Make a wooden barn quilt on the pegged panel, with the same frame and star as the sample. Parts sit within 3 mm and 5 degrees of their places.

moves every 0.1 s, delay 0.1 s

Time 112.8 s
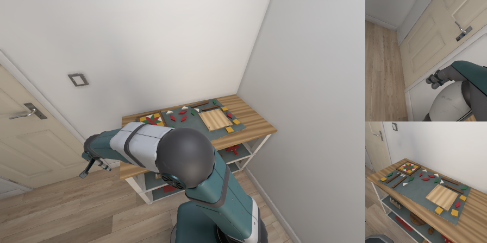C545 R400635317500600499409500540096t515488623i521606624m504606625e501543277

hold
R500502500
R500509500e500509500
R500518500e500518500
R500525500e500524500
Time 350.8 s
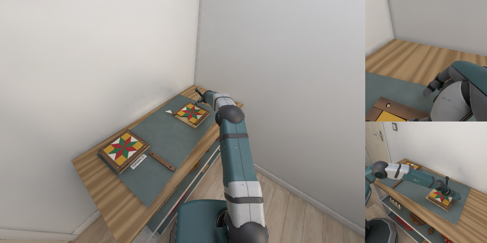C545 R531647458449580533564510576029t515516624i515577626m506543574e543573334

R501499499 B468501469
R502497497 B454502455
R502497498 B446502448
B446502449
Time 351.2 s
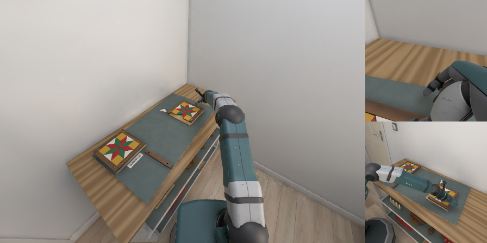C545 R531647457449580532564510576029t515516624i515577626m506543574e543573333

R500500500 B452502454
B465501465
R500502501 B481500483
R497501501 B490500503
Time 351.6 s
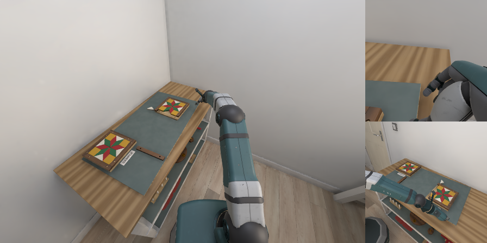C545 R532646458449580533565510576029t515516624i515577626m506543574e543573334

R498502502 B484500523
R499500500 B470499542
R499497497 B459498556
R498497498 B456498560
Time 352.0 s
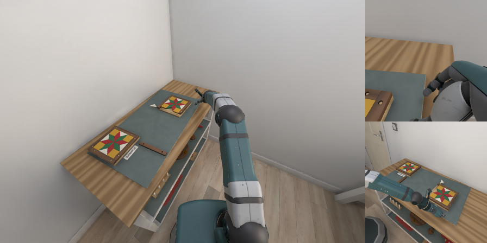C545 R531647457449580532564510576029t515516624i515577626m506543574e541574331

B459498554
B469499541
R501501501 B483500522
R502502501 B500500506
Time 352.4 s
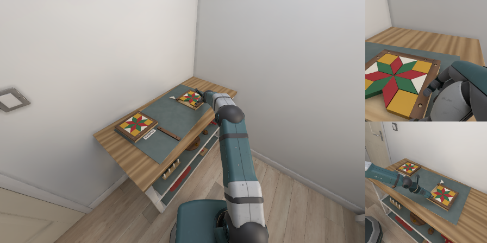C545 R531646458449580533564510576029t515516624i515577626m506543574e543573334

R503503502 B517500499
B533500499
B546500499
B556500499
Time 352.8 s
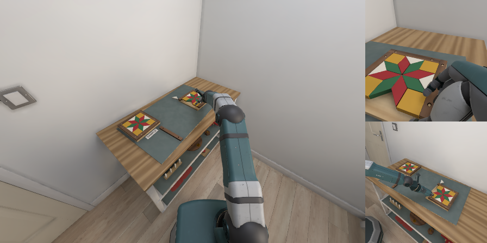C545 R531646458449580533564510576029t515516624i515577626m506543574e543573337

B561500500
B562500501
B559500501
B551500501
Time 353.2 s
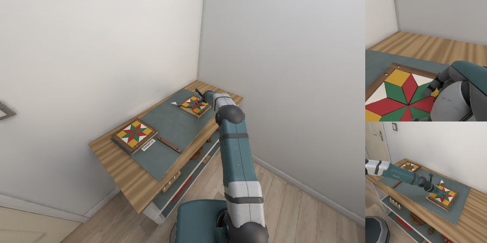C545 R531647457449580533564510576029t515516624i515577626m506543574e543573336

B540500501
B525500501
B511500500
hold
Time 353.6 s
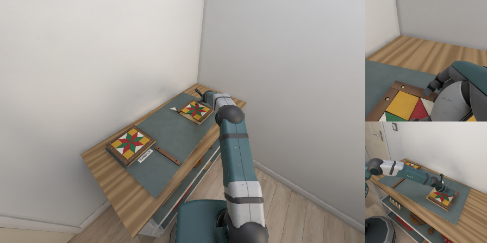C545 R531647457449580532564510576029t515516624i515577626m506543574e543573333

hold
hold
hold
hold
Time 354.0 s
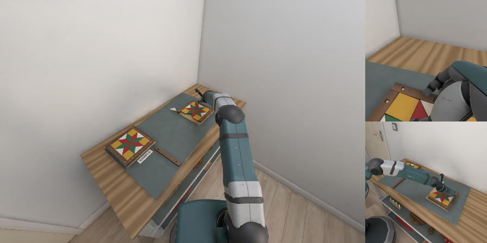C545 R531647457449580533564510576029t515516624i515577626m506543574e543573334

R496500500
R478500500501496500500
R456499500503493499500
R439499499504490499500
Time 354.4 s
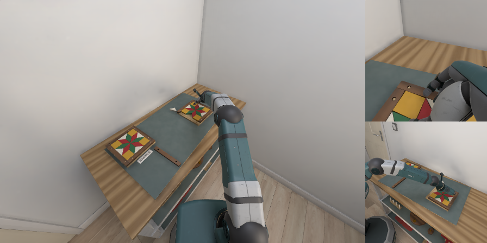C545 R522646457448580531561508579029t515516624i515577626m506543574e540574334

R432500497504489499500
R429501494504488499500
R430502492504488499500
R439511491503490499500
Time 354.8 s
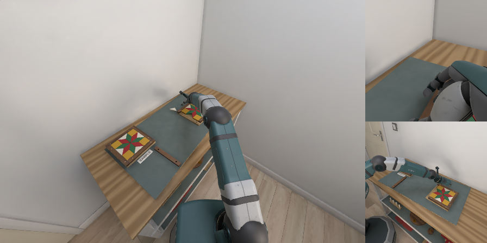C545 R494647455445579527547502588029t515516624i515577626m506543574e529576333

R451519491503492500500
R471521494502495500500
R488518497
R498510499
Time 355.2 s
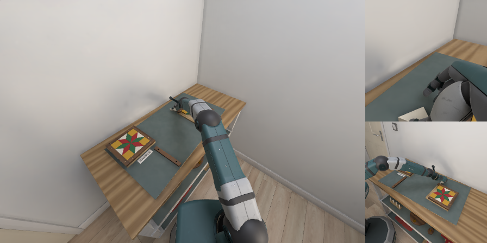C545 R481654453444579525540500592029t515516624i515577626m506543574e524579334

hold
R500500500
hold
hold
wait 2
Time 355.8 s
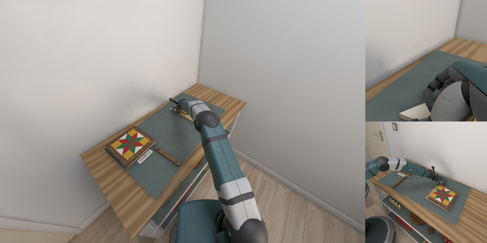C545 R481655453443579525540500592029t515516624i515577626m506543574e524581334

R501499500
hold
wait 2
R501505500
R502510499
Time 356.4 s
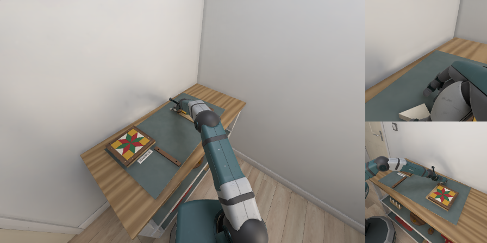C545 R481655453443579525540500592029t515516624i515577626m506543574e524580334

R502511500
R501507500500500500500
R500503500
hold
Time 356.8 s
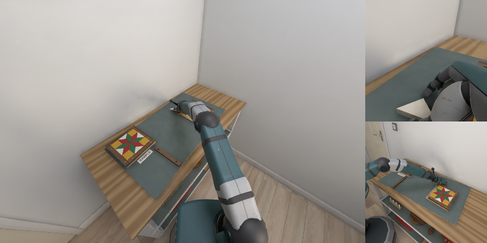C545 R482659452444579525540500592029t515516624i515577626m506543574e524582335

hold
hold
R499500500
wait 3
Rt500504501i500495500
hold
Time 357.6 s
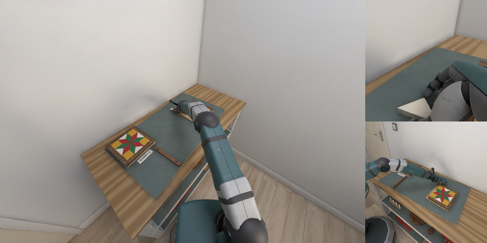C545 R481659452443579525540500592028t515517624i515576626m506543574e523582335

Rt500504501i500495500
Rt500505500i500495500
Rt500505500i500494500
Rt500506500i500494500
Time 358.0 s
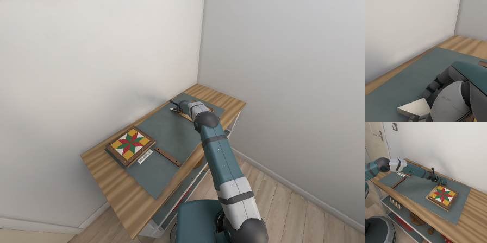C545 R481659452443579525540500592021t515522625i515571626m506543574e524582335

Rt500501500i500498500
Rt500503499i500497499m500500499
Rm500500497
Rt500506499i500495499
Rt500505499
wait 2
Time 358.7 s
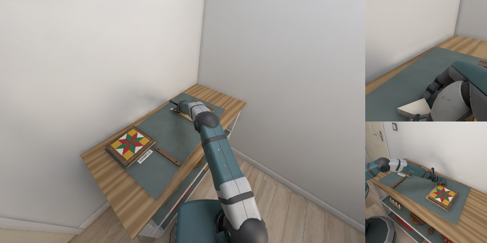C545 R481659452443579525540500592018t515523625i515569626m506544572e524582335

hold
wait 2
R501487500
R501475500
R500475500
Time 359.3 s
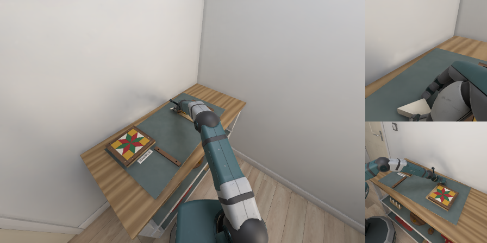C545 R482656452444579525540500592018t515523624i515569626m506543571e524582334

R503484500
R518487503500502500500
R537485505501505500500
R553489505502507500500
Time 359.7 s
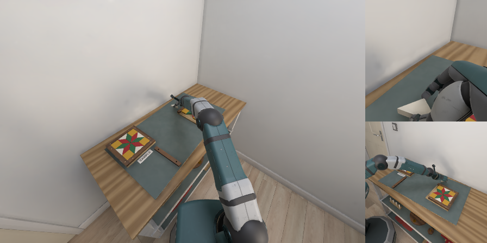C545 R487649453444579526542500591018t515523624i515569626m506543571e525577333

R562495505502508500500
R566499503502509499500
R567500502503509499500
R567500499503509499500
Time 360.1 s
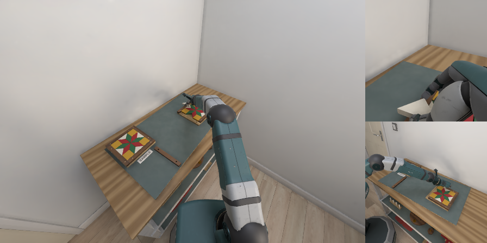C545 R511647455448578535552497585018t515523624i515569626m506543571e534572332

R568500497502509499500
R568500494502509499500
R567500492502509499500
R566500489502509498500
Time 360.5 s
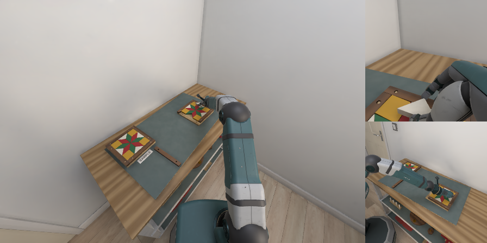C545 R539646454454577544563493577018t515523624i515569626m506543571e545568330

R566500487502509498500
R566500485502509498500
R564501483502509499500
R559500482502509499500
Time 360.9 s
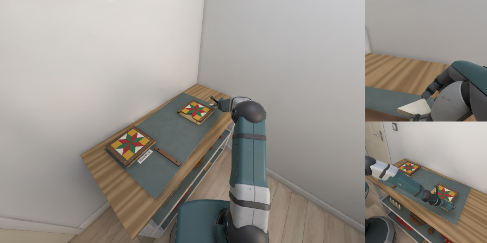C545 R566647449462576552572489568018t515523624i515569626m506543571e554564327

R551500483501507499500
R532500489500504499500
hold
hold
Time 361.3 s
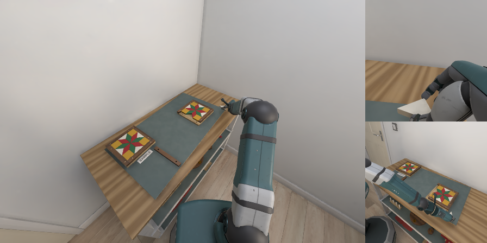C545 R583647444468576556578487562018t515523624i515569626m506543571e561562324

hold
R479500507501496499500
R457500513501493499500
R444500515501491499500
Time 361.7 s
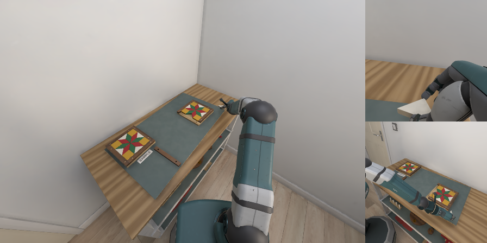C545 R577647446466576556575486564018t515523624i515569626m506543571e560563325

R448500512500492500500
R466500507500495500500
hold
R497499501
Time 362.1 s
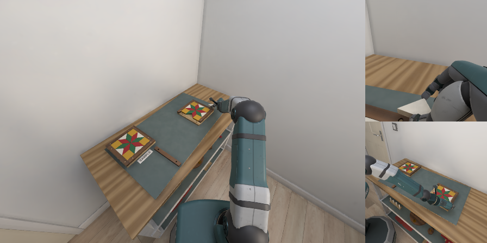C545 R561647449462576552569486571018t515523624i515569626m506543571e554564327

hold
R499500500500500500500 B499500500
B491500500
B476500500
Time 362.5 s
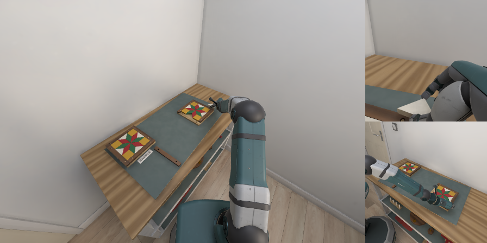C545 R560647449462576552569486571018t515523624i515569626m506543571e553564326

B460500500
B449500500
B445500500
B447500500
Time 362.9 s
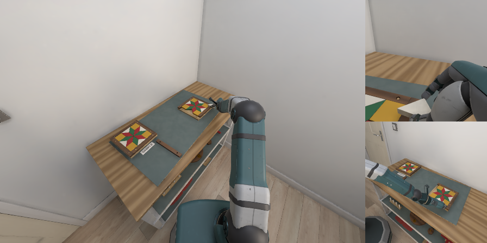C545 R560647450462576552569486571018t515523624i515569626m506543571e554564330

B457500500
B472500500
B488500502
B490500510
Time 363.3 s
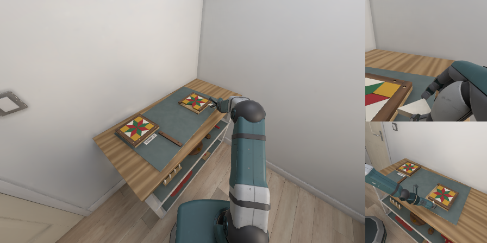C545 R560646450462576553569486571018t515523624i515569626m506543571e554564328

B481500524
R498498498 B465499539
B453498553
R499499499 B443497563
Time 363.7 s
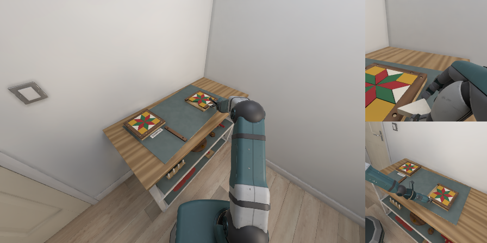C545 R560647449461576552569486571018t515523624i515569626m506543571e555564329

B437496569
R499499499 B434496572
B435496571
R500500500500500500500 B438496568
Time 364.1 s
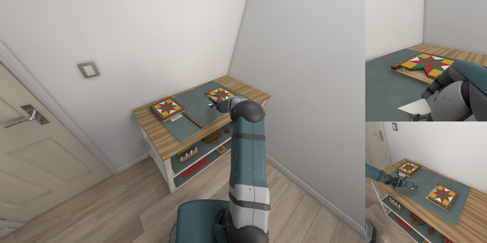C545 R559646450461576552569486571018t515523624i515569626m506543571e556564330

B444497561
B454497550
R502501501 B466498537
B479499522
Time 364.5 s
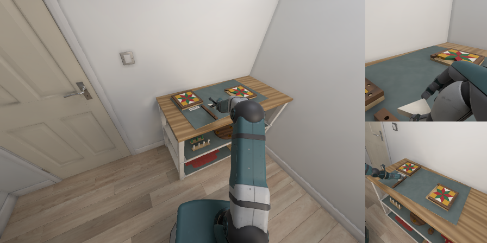C545 R560646450461576552569486571018t515523624i515569626m506543571e555564329

B493499508
R502501501 B509500509
B524500520
R499502502 B538501535
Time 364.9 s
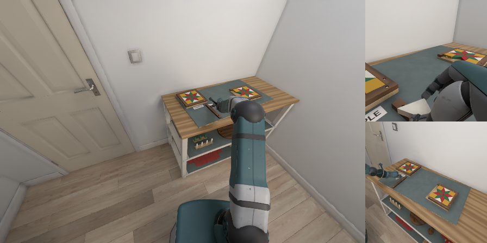C545 R560646450462576553569486571018t515523624i515569626m506543571e554564326

R498501501 B549502546
R498500501 B558503554
B562503557
B563503557
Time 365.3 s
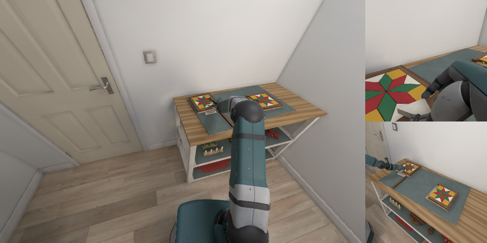C545 R560646450461576552569486571018t515523624i515569626m506543571e553564327

B560503554
B554502548
B543502538
B530501527
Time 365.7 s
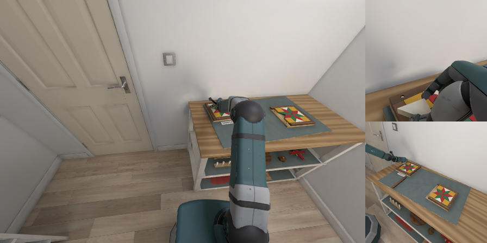C545 R560647449461576552569486571018t515523624i515569626m506543571e554564324

R500498498 B515501514
R502499498
hold
hold
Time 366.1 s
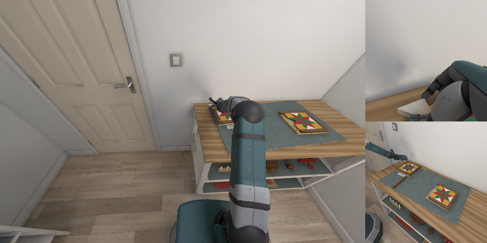C545 R560647450462576552569486571018t515523624i515569626m506543571e553564327

hold
hold
hold
hold
R522500497500503500500 B500500500
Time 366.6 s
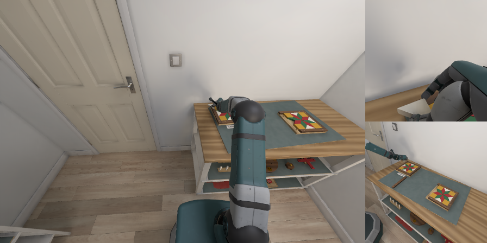C545 R560647450462576552569486571018t515523624i515569626m506543571e554564327

R546499494500507500500
R563499490500510500500
R566500488500510500500
R563500486500510500500
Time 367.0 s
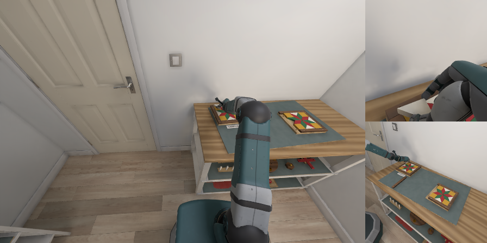C545 R575646448466576555574486565018t515523624i515569626m506543571e559564326

R556500486500509500500
R535500490
R514500496
R503500499
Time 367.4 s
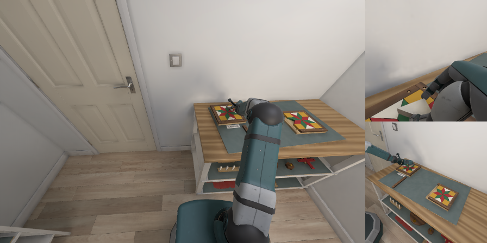C545 R597646443472576559581486556018t515523624i515569626m506543571e566564324

hold
R501500499500500500500
hold
hold
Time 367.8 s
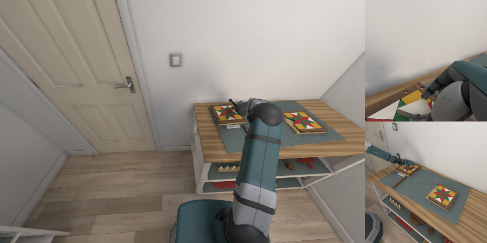C545 R598647443473576559582486556018t515523624i515569626m506543571e567564324

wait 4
B504500504
B517500515
B532501527
R498503503 B540501534
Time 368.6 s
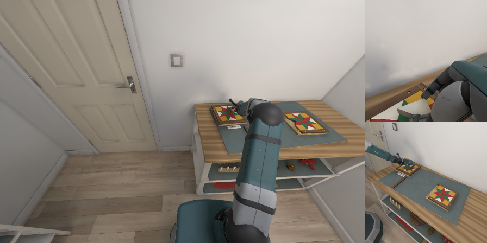C544 R598646443473576559582486556018t515523624i515569626m506543571e567564325

R499502502 B538501532
B525500521
hold
R501498498
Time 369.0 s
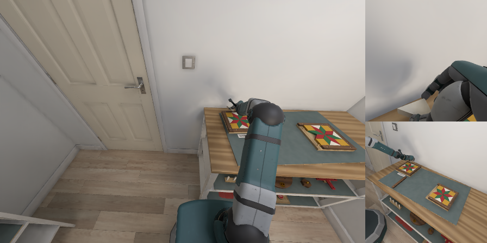C545 R597647442473576559581486556018t515523624i515569626m506543571e567564323

hold
hold
hold
hold
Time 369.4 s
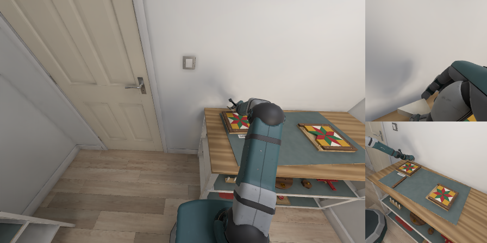C545 R598647443473576559581486556018t515523624i515569626m506543571e567564324

R522499496500503499500
R545500492501506499500
R561500488501509499500
R566500485501509499500
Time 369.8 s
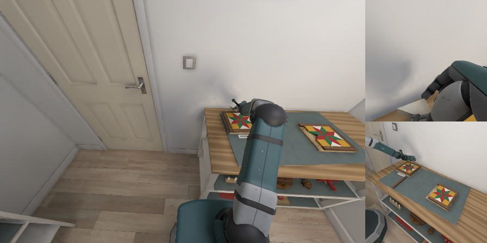C545 R609647441477576561584485551018t515523624i515569626m506543571e572566323

R568500482501509498500
R569500479501509498500
R568499476501510498500
R567500473501510498500
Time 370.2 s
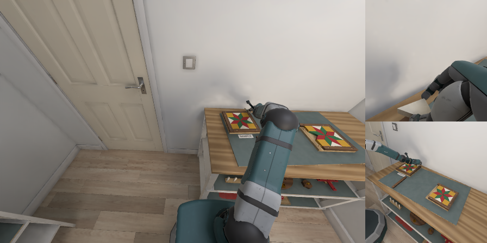C545 R637646434487576564590482539018t515523624i515569626m506543571e583569321

R566500471501509498500
R565500469500509498500
R564500466500509498500
R563499464500509498500
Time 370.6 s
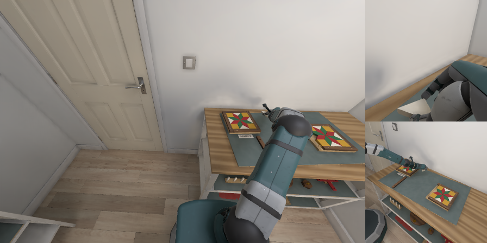C545 R664646422497575566594480527018t515523624i515569626m506543571e592573316

R561500461500509498500
R560500460501509498500
R558500457501509498500
R556500455500509498500
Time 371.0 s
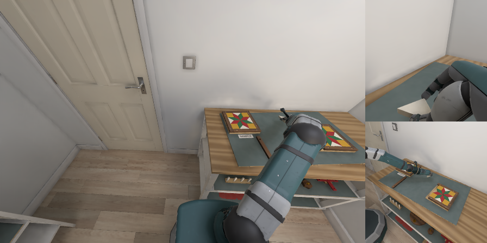C545 R689646407508575566596477514018t515523624i515569626m506543571e602577311

R554500453500509498500
R553501453500509498500
R548503454500508498500
R540505459500507498500
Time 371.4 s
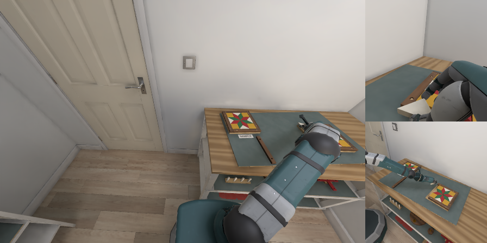C545 R709646391517575564597475503018t515523624i515569626m506543571e608581305

R524506474
R509506490
R501504498
R500502499500500500500
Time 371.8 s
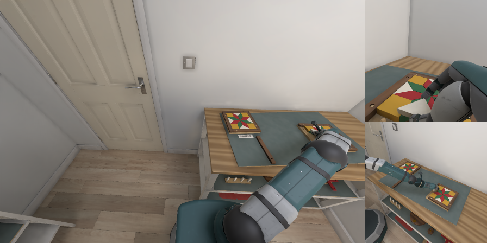C545 R720649380523575563596473497018t515523624i515569626m506543571e613585302

hold
hold
hold
R500507500
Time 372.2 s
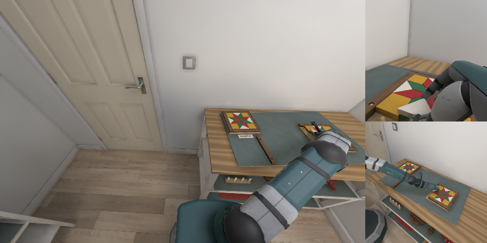C545 R720649380523575563596473497018t515523624i515569626m506543571e613585301

R500513500500500499500
R501513500
R501507500
R501504500
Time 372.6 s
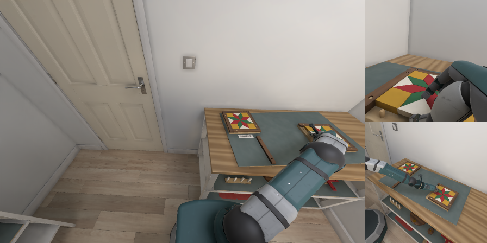C545 R720654380523574563596472497018t515523624i515569626m506543571e613588302

R502502500
hold
hold
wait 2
R500500499
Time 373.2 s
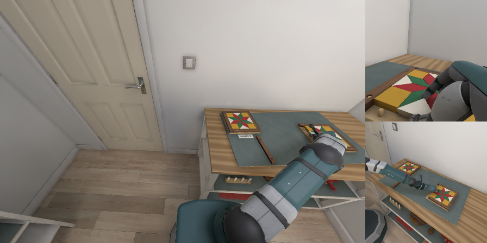C545 R721654380523574563596472497018t515523624i515569626m506543571e614589302

hold
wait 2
Rt500502500i500497500m500500499
R500499500t501500500i500499500m500500499
Rt500498500i500502500m500500501
